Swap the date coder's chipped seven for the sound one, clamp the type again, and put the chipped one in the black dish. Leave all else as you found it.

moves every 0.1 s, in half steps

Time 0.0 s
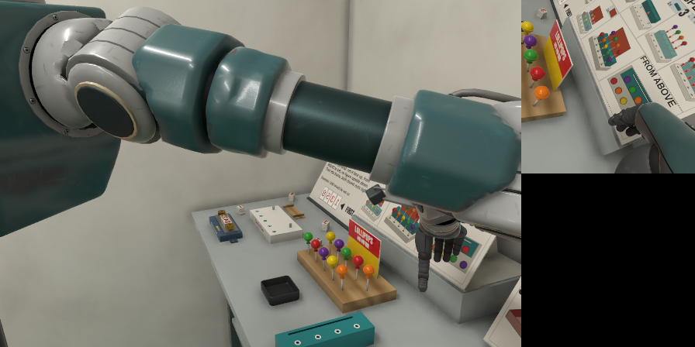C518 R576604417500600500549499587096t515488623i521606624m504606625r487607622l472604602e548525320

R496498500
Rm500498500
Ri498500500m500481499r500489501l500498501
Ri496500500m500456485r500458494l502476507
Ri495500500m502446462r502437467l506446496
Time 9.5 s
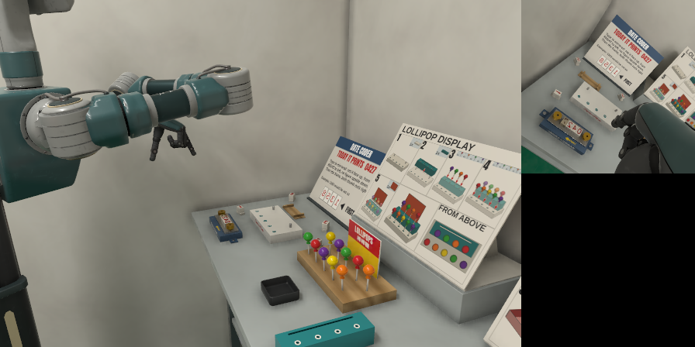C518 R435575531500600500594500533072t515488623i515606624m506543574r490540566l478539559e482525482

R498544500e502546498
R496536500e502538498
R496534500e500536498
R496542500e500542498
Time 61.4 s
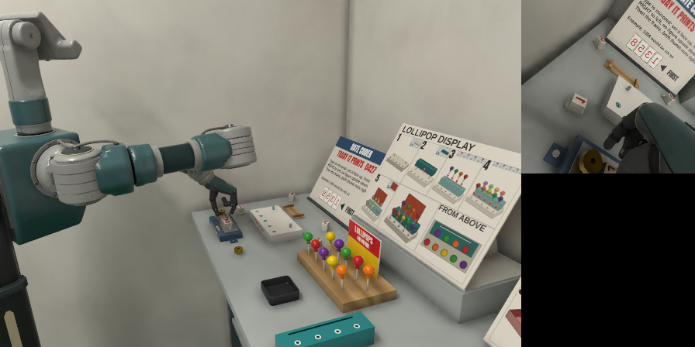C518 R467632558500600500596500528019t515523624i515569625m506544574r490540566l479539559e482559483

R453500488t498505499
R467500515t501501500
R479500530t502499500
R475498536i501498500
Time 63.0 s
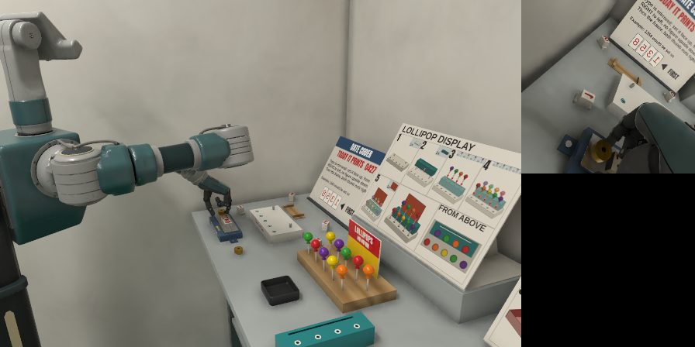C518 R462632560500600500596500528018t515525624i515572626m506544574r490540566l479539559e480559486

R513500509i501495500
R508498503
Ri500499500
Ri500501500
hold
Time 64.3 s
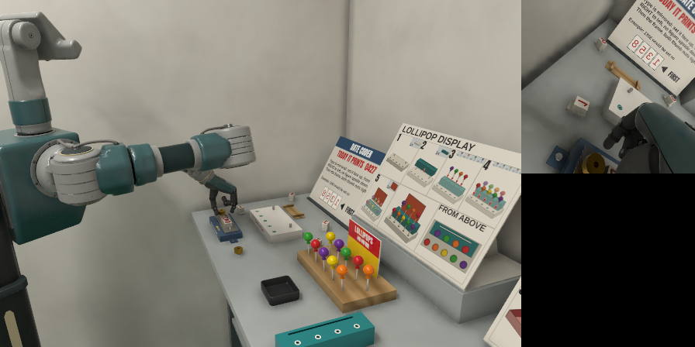C518 R467632559500600500596500528021t516521625i515570626m506544574r490540566l479539559e482559483

R453500488t498508499
R467500513t500500499
R479500530t501497500
R473500536i501496499
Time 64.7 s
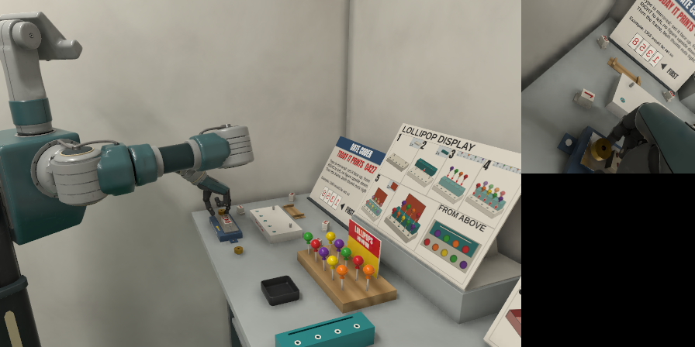C518 R461632560500600500596500528018t515526624i514575626m506544574r490540566l479539559e480559487

R491500535i501493499
R536498531i501490498
R555496511i500495499
R532498480i499500500
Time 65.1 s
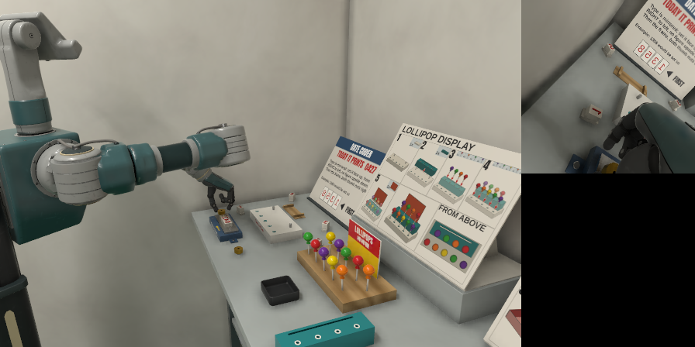C518 R466632566500600500596500528017t515524624i516568625m506544574r490540566l479539559e479559488

R507500464
R511500461t496502500i500501501
R501500466t495505499
R466500473t497508499
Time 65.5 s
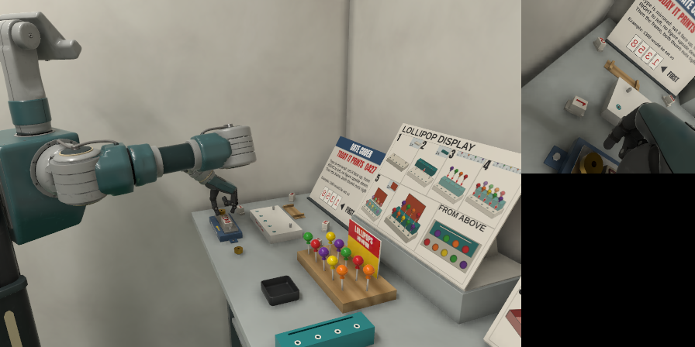C518 R467632559500600500596500528020t515522625i515569626m506544574r490540566l479539559e482559483

R451500490t499504500
R467500515t501500500
R481500531
R473500534
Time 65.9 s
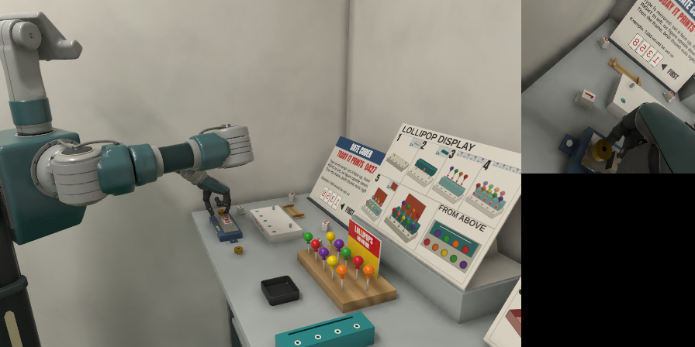C518 R461632561500600500596500528020t515525624i514575626m506544574r490540566l479539559e480559487

R482500521i501493499
R514500495i500491498
R534498483i500492498
R523498486i500493498
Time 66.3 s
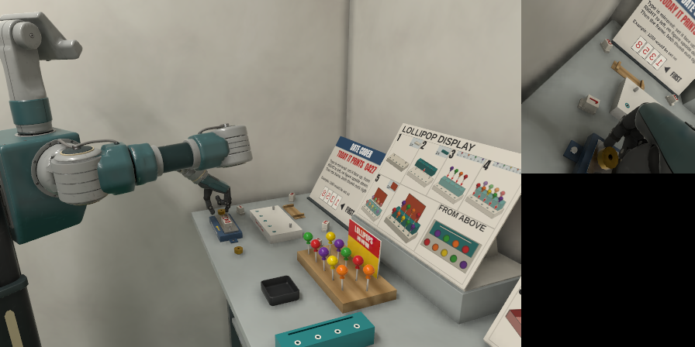C518 R463632562500600500596500529017t515524624i515569625m506544574r490540566l479539559e480559487

hold
Ri500501501
Ri499503501
hold
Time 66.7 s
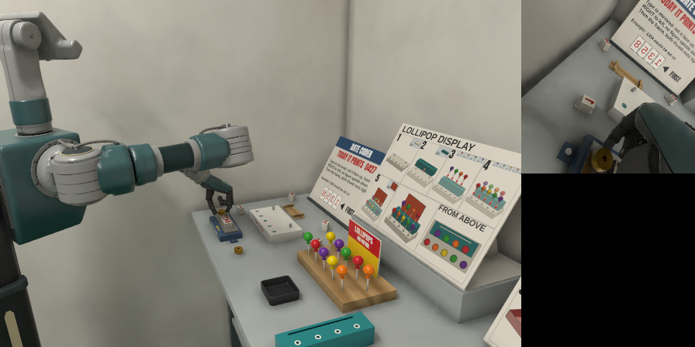C518 R464632561500600500596500529017t515524624i515569625m506544574r490540566l479539559e480559486

Rt500502500i500499500
Rt500505500i500496500
hold
Rt500504500i500496500
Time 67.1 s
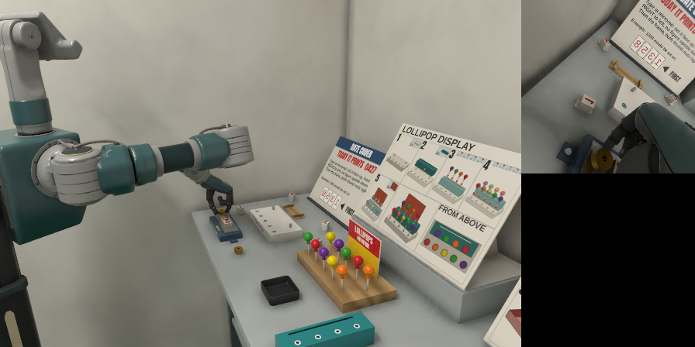C518 R464632561500600500596500529012t515528625i515566626m506544574r490540566l479539559e480559486

Rt500501500i500499500
Rt501507498i501493498m500500499r500500499
R498496500t501515496i502485496m500500497r500500497l500500497
Rt502519494i503481494l501500497
R496494500m500500497r500500497
R496492500t502520494i503481494m500500497r500500497l501501498
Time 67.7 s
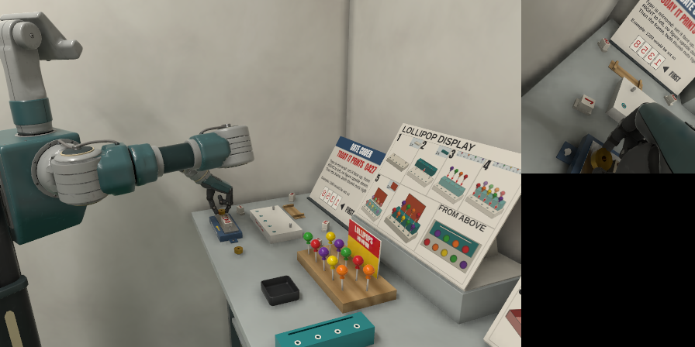C518 R464632561500600500596500528010t515530624i515564625m506544571r490540563l479539556e480559486

Rm500500497l501501498
Rm500500497r500500497l500500498
R498492500m500500497l500500498
R498496498i503481493m500500497r500501497l500500498
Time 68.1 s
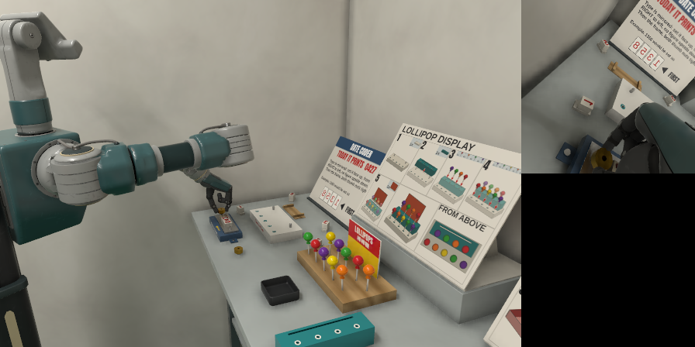C518 R464630561500600500596500529009t515530624i515564625m507544567r490540559l479540554e480558486

R498496500
R498492500t501519494m500500497l500501498
R498488498m500501498r499501498
R503482484
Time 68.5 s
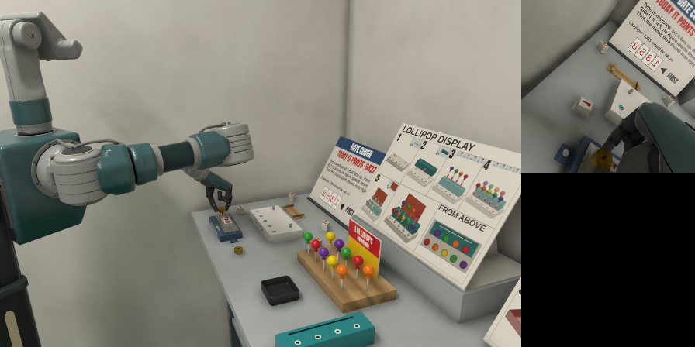C518 R464629561500600500596500529010t515530624i515564625m507544563r490541557l479541551e480558485

R509480469
R517486441
R525494420e534486430
R530498408e535486417
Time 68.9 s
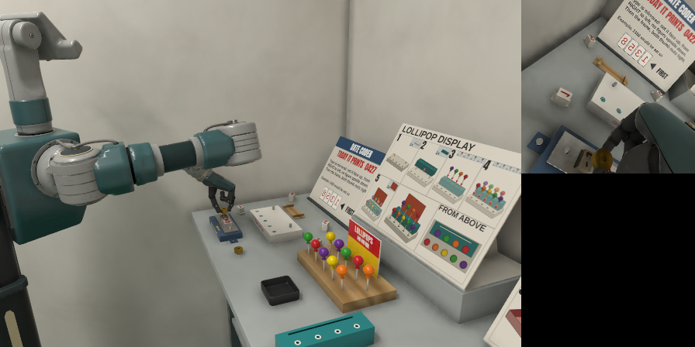C518 R468626550500600500596500528010t515530624i515564625m507545563r490542556l478541551e486555475

R528500408
R528500408
R527498410
R527506410
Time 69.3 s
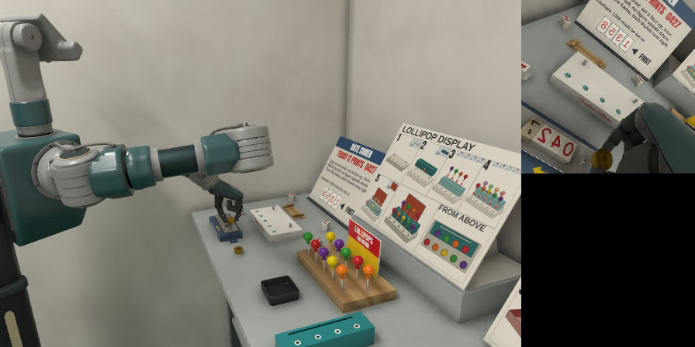C518 R474626530500600501596500529010t515530624i515564625m507545563r490542556l478541551e492553455

R525518418
R516542447
R504562476
R498554494498500500500
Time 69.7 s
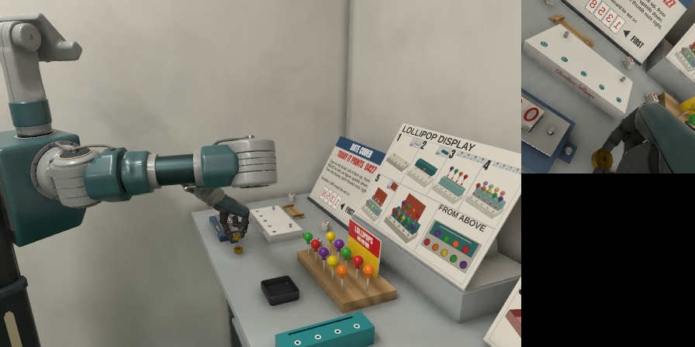C518 R479635517500600500596500528010t515530624i515564625m507545563r490542556l478541551e493558443

R498532500
R498514500
hold
hold
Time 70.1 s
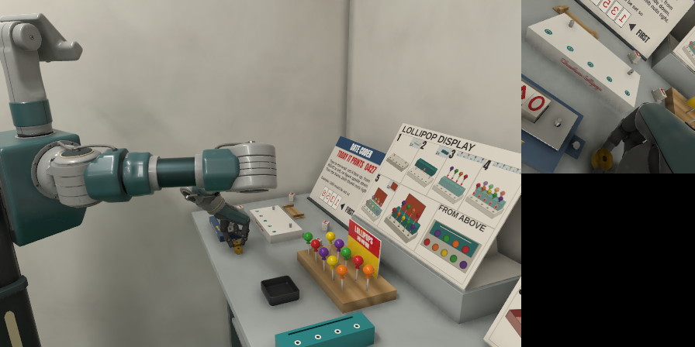C518 R479639517500600500596500529011t515529624i515565625m507545563r490542556l478541551e493560444

Rt501510497i502490497r500501500
Rt500499500i500499500r500500499
Ri500501500r500499500
Rt500499500i500501500r500499500
Rt500499500i500502500
Rt500498500i500502500r500501500
Rt500497500i500503500
Ri500501500m500500502r500500501l500500501
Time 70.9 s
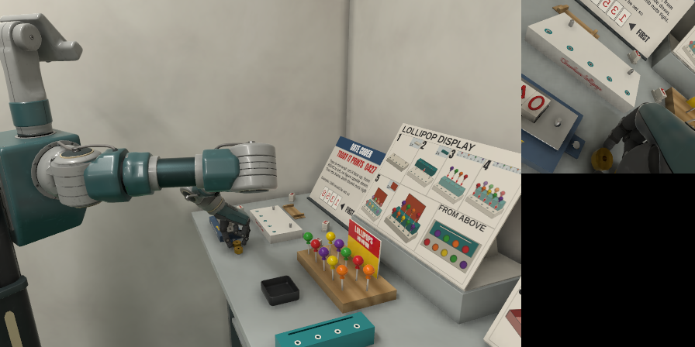C518 R479639517500600500596500529017t514525624i515569625m507545563r490542556l478541551e493560444

Ri500501500m500499505r500498503l501498503
Rm500500506r500499506l500499505
R496492500m500500506r500499504l500499503
R498482500m500501504l500500502
